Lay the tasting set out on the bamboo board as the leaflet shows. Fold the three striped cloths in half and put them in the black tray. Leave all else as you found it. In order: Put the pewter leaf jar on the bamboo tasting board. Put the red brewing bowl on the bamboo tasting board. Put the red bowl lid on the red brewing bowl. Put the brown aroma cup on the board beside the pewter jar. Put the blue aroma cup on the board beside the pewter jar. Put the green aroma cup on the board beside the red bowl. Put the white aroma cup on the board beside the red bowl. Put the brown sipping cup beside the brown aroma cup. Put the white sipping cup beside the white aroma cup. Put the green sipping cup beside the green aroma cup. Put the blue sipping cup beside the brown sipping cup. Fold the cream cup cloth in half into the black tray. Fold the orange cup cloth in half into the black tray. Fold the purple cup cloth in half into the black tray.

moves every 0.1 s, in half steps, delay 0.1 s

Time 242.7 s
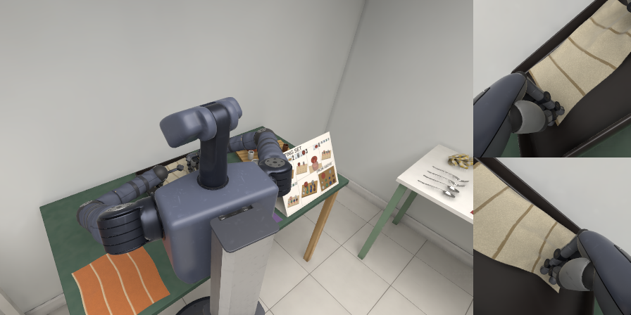C537 R453739534492600500432495573000t515555620i524548625m505540620r489543556l478542551e540655491 L419739495502600507554505416000t515447621i525450626m505458619r490460564l479461558e389684402

Lt499504502i499504498m499496505r500500499
L500502500t501490497i497510496m499502502r500500498l500500498
Lt503476489i494516493m498507498r500500497
Lt505469482i492517491m498509494r500500497l501500497
Lr500500497
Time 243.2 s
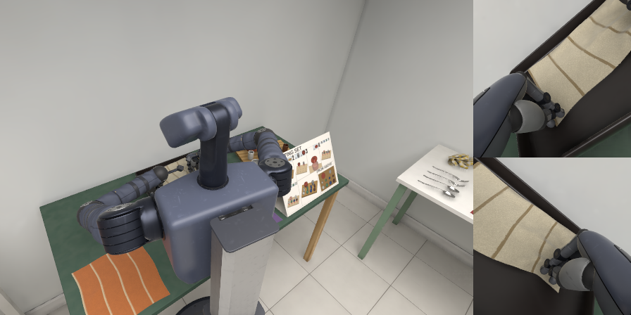C537 R453739534492600500432495573000t515555620i524548625m505540620r489543556l478542551e540655491 L419740495502600507554505416000t514446622i523453625m505461620r490460562l478461557e389685402

Li495518490r500500497l501499498
Lt505471482m498508495r500500497l500499498
Lm499509495l500500498
Lr500499498l500500498
Ll500499498
L500502500r500499498
L498502501m499509494r499499499l500499499
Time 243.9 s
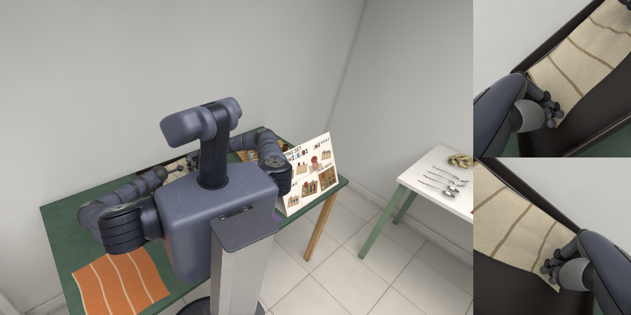C537 R453739534492600500432495573000t515555620i524548625m505540620r489543556l478542551e540655491 L419740495502600507554505416000t514445621i523455624m505461621r490459557l479459552e389685402

L496502505r499499499l500499499
L494502509i494516492r499499499
L494502509r500499499
L493502507e500492507
L493502507
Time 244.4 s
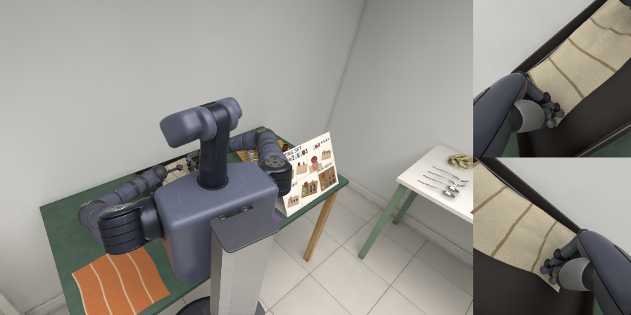C537 R453739534492600500432495573000t515556620i524548625m505540620r489543556l478542551e540655491 L418740497502600507554505416000t514445621i524454624m505462621r490457556l478458551e390684402

L493502507
L494502509
L496502508
hold
L498502501
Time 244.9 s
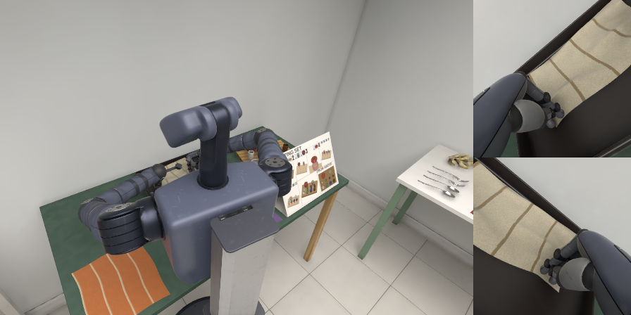C537 R453739534492600500432495573000t515556620i524548625m505540620r489543556l478542551e540655491 L417740499502600507554505416000t514445621i524454624m505462621r490457556l478458551e390683403

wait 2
L495502503
L494502506
L494502509
L494502509
L492502510
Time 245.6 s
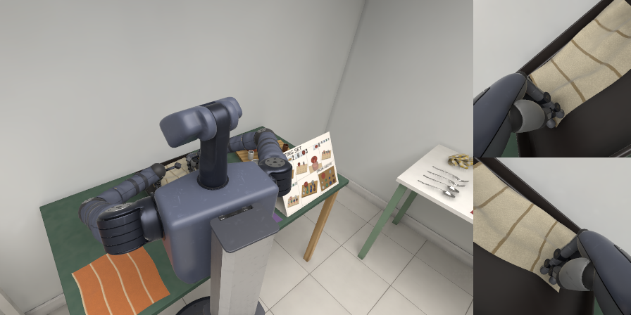C537 R453739534492600500432495573000t515556620i524548625m505540620r489543556l478542551e540655491 L415740500502600507554505416000t514445621i524454624m505462621r490457556l478458551e390683404

L494502509
L494502509
L494502509
hold
L499502503
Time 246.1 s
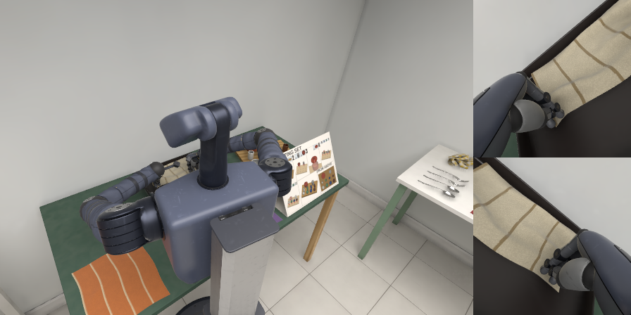C537 R453739534492600500432495573000t515556620i524548625m505540620r489543556l478542551e540655491 L414740502502600507554505416000t514445621i524454624m505462621r490457556l478458551e391682405

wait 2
R499498503 L499496503
R498494504 L498492504
R494494509 L496492508
R489496509 L493494512
R488498511 L493498514
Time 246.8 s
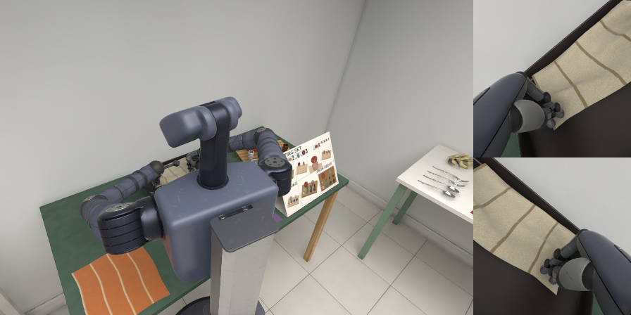C537 R452739535493600500432495573000t515556620i524548625m505540620r489543556l478542551e539655491 L413739503502600507554505416000t514445621i524454624m505462621r490457556l478458551e391682406

R488498511 L493500514
R491498511 L493500514
R491500511 L493498514
R489500509 L493498514
R491500508t500495502i499499499m501507504r500500499l500500499 L493500512
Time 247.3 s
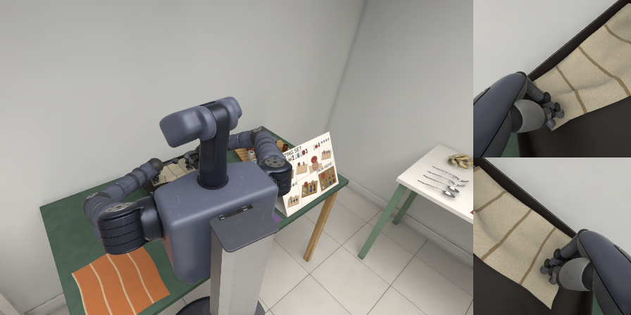C537 R449738538493600500432495573000t515556620i524548625m505540620r489543556l478542551e535655491 L411739507502600507554505416000t514445621i524454624m505462621r490457556l478458551e393681408

R494500506t501492503i500499500m500509504 L496500508
Rt500493502m500509503r500500501l501499501
Ri500497499m500508503r500501500l501500500
Rt499491503i500499500m500508505r500500501l501499501
Rt499492503i500499500m499508505r500499502l501499502
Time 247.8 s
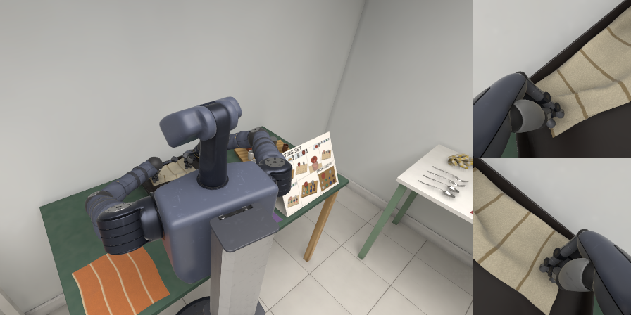C537 R448739539493600500432495573000t516554620i526550626m505542619r490543556l478542551e533655491 L410738509502600507554505416000t514445621i524454624m505462621r490457556l478458551e394680410

Rr500498503l501499503 L499502498
R500502500t498490503i500499500r500499503 L499504498
R500504500r500499503l500499503 L500508500
R500506500t498491502r500499503 L500508500
R502506499t498498501i498494498m499504503 L503506498
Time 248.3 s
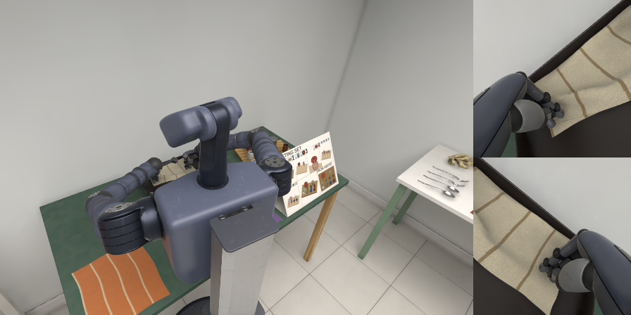C537 R448739539493600500432495573000t516553620i527550626m505543620r490541561l478540555e533655491 L410740509502600507554505416000t514445621i524454624m505462621r490457556l478458551e394681409

R506504494t500512495i496488495m499498500r500501500l501500500 L506504494
R508504490t503524487i493482492m499492496r500501498l501501498 L508504490
R509502489t504525485i492484492m499492495r500500497 L508504490
R509502489i493485492m499492495r500501497l500501498 L507504488e493498497
R511502491i495482491r500501497l500500498 L507504488
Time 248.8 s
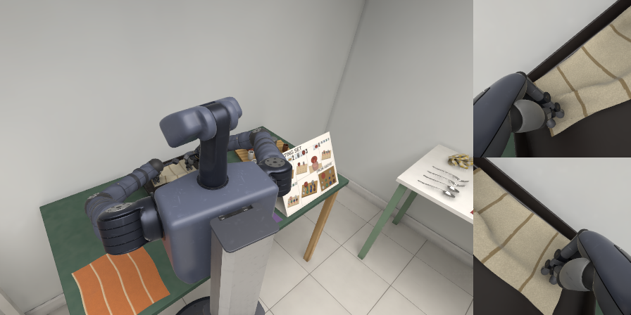C537 R450739537492600500432494573000t515559618i522547625m505540619r490541560l479541554e535655491 L412740507502600508554505416000t514445621i524454624m505462621r490457556l478458551e394681408

R509502489l500501498 L507504488
R508502487r500501498l500501498 L508504487
R508502487t504521487m499493496 L508504487
R509502489 L508504490
R508502490 L508504490
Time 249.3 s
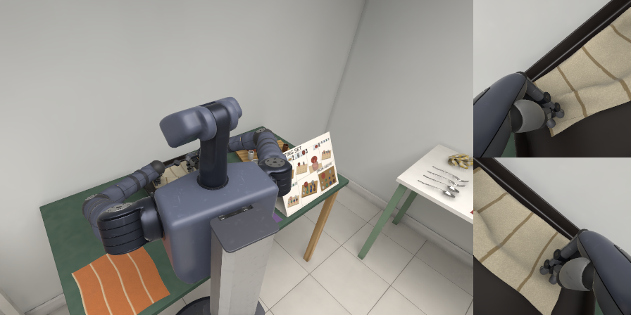C537 R452739534492600500432494573000t515559618i524547625m505540620r490543556l478542551e539655491 L414740504502600508554506416000t514445621i524454624m505462621r490457556l478458551e392682407

R508502490 L508504490
R509502489 L509504489
R509502489 L508504487
R509502489 L507504488
R508502490 L507504488
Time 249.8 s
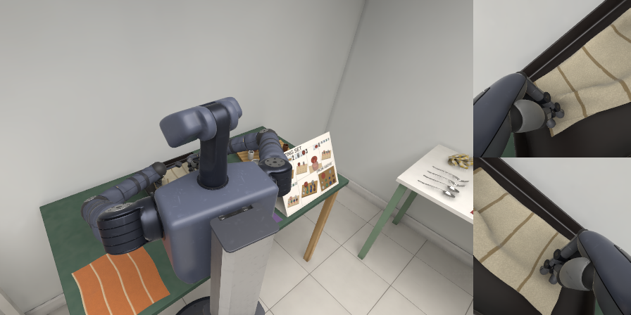C537 R454739531492600500432494573000t515560618i524547625m505540620r490543556l478542551e542655491 L416740502502600508554505416000t514445621i524454624m505462621r490457556l478458551e391683406

R508502490 L507504488
R508502487 L508504490
R508502490 L506504491
hold
hold
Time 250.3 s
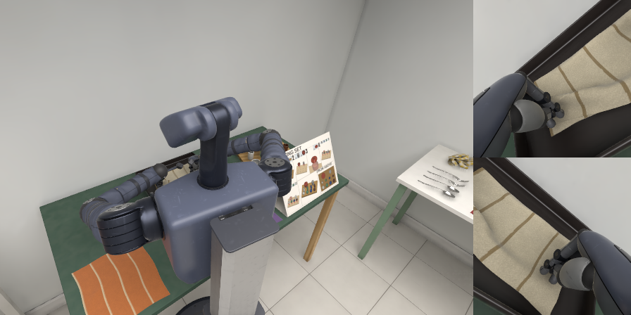C537 R457739528492600500432495573000t515560618i524547625m505540620r490543556l478542551e546656490 L418740499502600508554506416000t514445621i524454624m505462621r490457556l478458551e391683404

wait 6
R499498503
R496494505
R492494513
R486496519
R485498520
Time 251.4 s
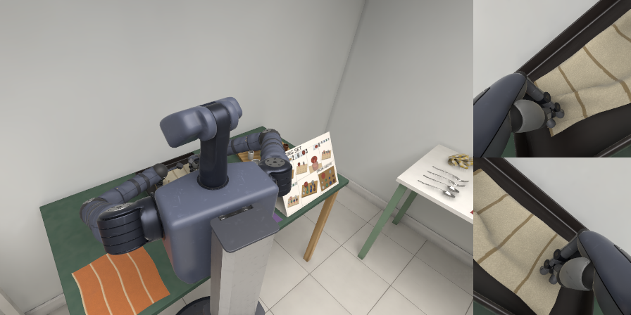C537 R456739529493600500432495573000t515560618i524547625m505540620r490543556l478542551e545655491 L418740499502600508554505416000t514445621i524454624m505462621r490457556l478458551e391683404

R486500519
R487500521t499484506i500504500m501511505r500499502l501499502
R485500520t499483507m500511505r500498505l501498504
R486500519t499491505i500500498m500508503
R486500519t499494503i500499498m499506502r500501498l500501498
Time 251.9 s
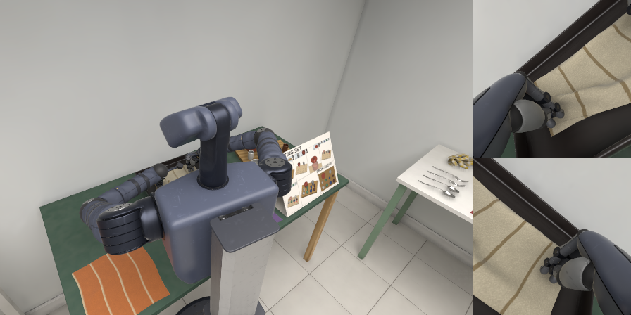C537 R452739535493600500432495573000t515558620i524548624m505542620r490542559l479541553e539655491 L418740499502600508554505416000t514445621i524454624m505462621r490457556l478458551e391683404

R486498522t498484505i502503501m500510504r500501497l500501498
R486498522t497485504i501502501m500508503r500500501l500500501
R486500519i501502501m500508503r500499504l500499504
R486502519t497489504i501500501m499506503
R486500519r500500501l500500501
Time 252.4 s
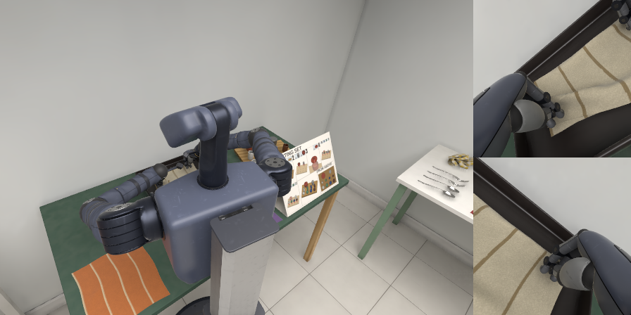C537 R448738540493600500432495573000t516558619i525548623m505545620r490541560l478540555e533655491 L418740499502600508554505416000t514445621i524454624m505462621r490457556l478458551e391683404

R488498518t496489504i501501501l501500499
R492500513t498496502i499495499m499503503
Rt500510495i496489496m499496499r500500499
R500500500t503522486i493484492m499490495r499501498l500501498
Rt504523485i493485492r499500497
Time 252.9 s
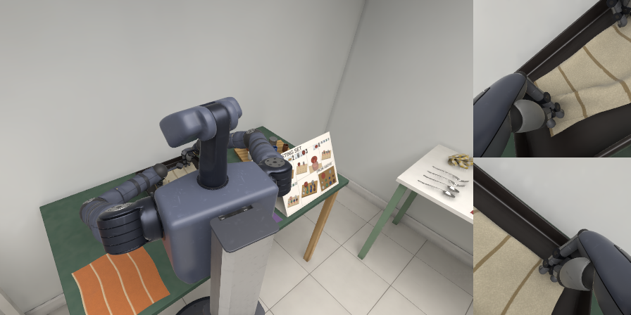C537 R446738544493600500432495573000t514558620i526546624m504544620r490541561l479540555e528656490 L418740499502600508554505416000t514445621i524454624m505462621r490457556l478458551e391683404

Rt505519487r500501497l500500498
Ri496484492r500501497l500501498
Ri495483491m499493496l500501498
Rr500501498
Rt504517488m499493496
